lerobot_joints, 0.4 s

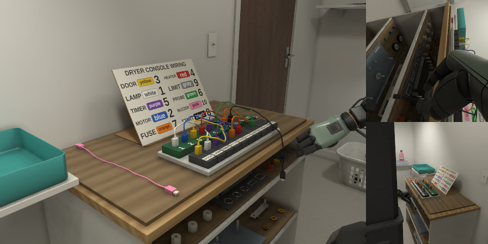R joints 28 -6 103 -33 -50 -14, 461 -331 832, -17 -66 -73, 95 -29 5, 11, tips 20 35 149, 20 78 150, 8 52 89, -13 48 79. Torso joints 697. Base. Camera 1457 -33 1267, -72 -61 -32, -65 76 0
{"j1.pos": 27.7, "j2.pos": -6.3, "j3.pos": 103.4, "j4.pos": -33.3, "j5.pos": -49.9, "j6.pos": -14.0, "grip.pos": 10, "thumb_x.pos": 19.6, "thumb_y.pos": 34.8, "thumb_z.pos": 148.9, "index_x.pos": 20.5, "index_y.pos": 77.6, "index_z.pos": 150.2, "middle_x.pos": 8.2, "middle_y.pos": 52.3, "middle_z.pos": 89.5, "ring_x.pos": -13.5, "ring_y.pos": 48.2, "ring_z.pos": 79.4, "t1.pos": 697.0, "forward.pos": 0.0, "left.pos": 0.0, "turn_left.pos": 0.0}

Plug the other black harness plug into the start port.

{"j1.pos": 27.0, "j2.pos": -5.0, "j3.pos": 98.9, "j4.pos": -35.3, "j5.pos": -50.2, "j6.pos": -11.9, "grip.pos": 10, "thumb_x.pos": 19.5, "thumb_y.pos": 34.8, "thumb_z.pos": 148.9, "index_x.pos": 19.8, "index_y.pos": 77.8, "index_z.pos": 150.7, "middle_x.pos": 8.1, "middle_y.pos": 52.8, "middle_z.pos": 89.1, "ring_x.pos": -13.5, "ring_y.pos": 48.5, "ring_z.pos": 79.3, "t1.pos": 697.0, "forward.pos": 0.0, "left.pos": 0.0, "turn_left.pos": 0.0}
